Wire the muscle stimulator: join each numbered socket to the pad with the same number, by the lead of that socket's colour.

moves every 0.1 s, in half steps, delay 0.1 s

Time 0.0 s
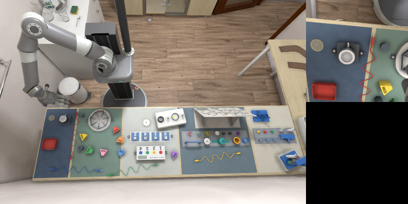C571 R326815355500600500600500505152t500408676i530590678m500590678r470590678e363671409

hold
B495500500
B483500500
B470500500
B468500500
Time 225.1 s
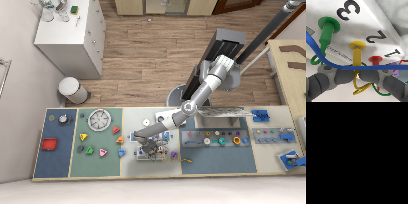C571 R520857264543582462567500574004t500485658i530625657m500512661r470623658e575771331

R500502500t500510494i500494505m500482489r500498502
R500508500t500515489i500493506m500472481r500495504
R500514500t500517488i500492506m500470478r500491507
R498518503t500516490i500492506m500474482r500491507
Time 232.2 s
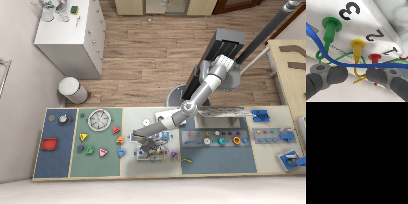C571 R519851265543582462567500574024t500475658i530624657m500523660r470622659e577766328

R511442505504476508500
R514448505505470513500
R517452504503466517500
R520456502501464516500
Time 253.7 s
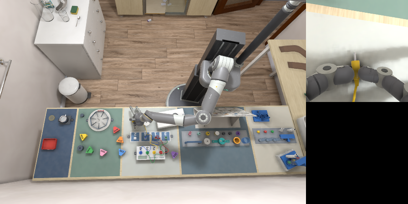C571 R473870333453588506495490599005t500484657i530626656m500512662r470626655e599781320

R496460492487524476500e450454509
R497464493483524476500e446452514
R497464493479524478500
R497468493477524477500
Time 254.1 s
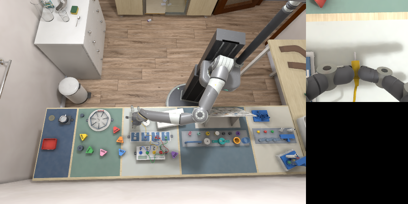C571 R473861331469595503512501599005t500484657i530626656m500512662r470626655e589771322

R499470492476522478500
R499472487476522478500
R501476484475522480500
R501480481475520480500
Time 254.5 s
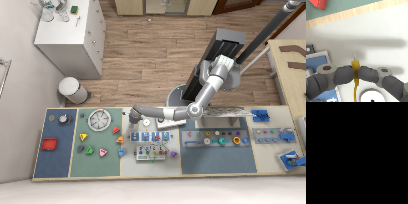C571 R473855328484598490530515594005t500484657i530626656m500512662r470626655e578762327

R501484478473520479500
R502484477475522480500
R503486475476522478500e465490529
R504488473477520477500e465498532
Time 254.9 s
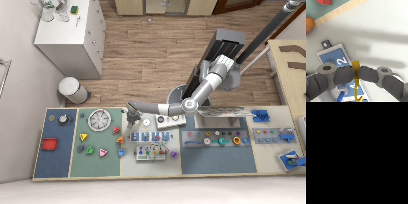C571 R474851323496596473548526584005t500484657i530626656m500512662r470626655e570758333

R503488475480522476500
R502488472480522476500
R502488472481522475500
R504488473482522473500
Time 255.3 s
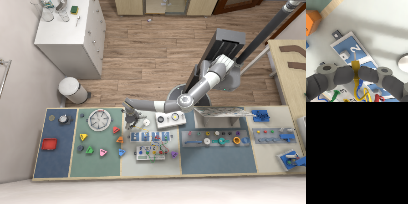C571 R475849316507591458566527570005t500484657i530626656m500512662r470626655e563758340

R503488475485522472500
R503490475486522471500
R503492475486520471500
R503494475485520472500
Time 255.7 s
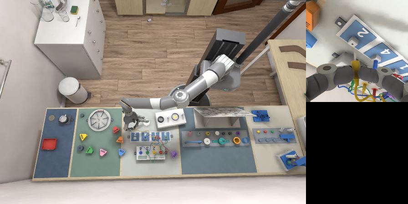C571 R475846311518583447582517555005t500484657i530626656m500512662r470626655e557760348

R504498473485522472500
R505500472485522472500
R502504472485522472500
R502506472482524473500
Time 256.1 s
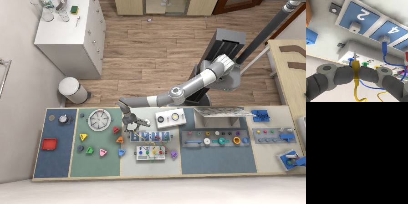C571 R476846303525570434593502537005t500484657i530626656m500512662r470626655e552765356

R504514473480524476500
R504520473481524479500e500534510
R504530481483522483500
R502534490484520489500
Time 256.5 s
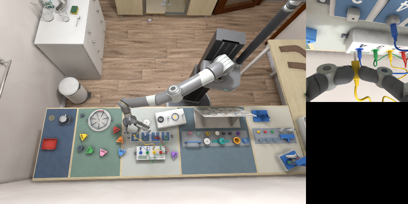C571 R477849298524558422597490522005t500484657i530626656m500512662r470626655e552772359

R501536496489514495500
R501532496
R501520498497502500500
hold
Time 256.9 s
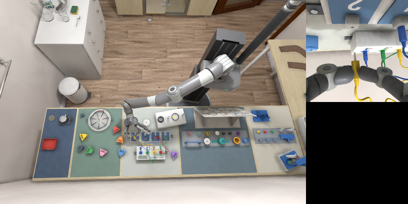C571 R477856297519551416598488515005t500484657i530626656m500512662r470626655e552776361

hold
hold
hold
hold
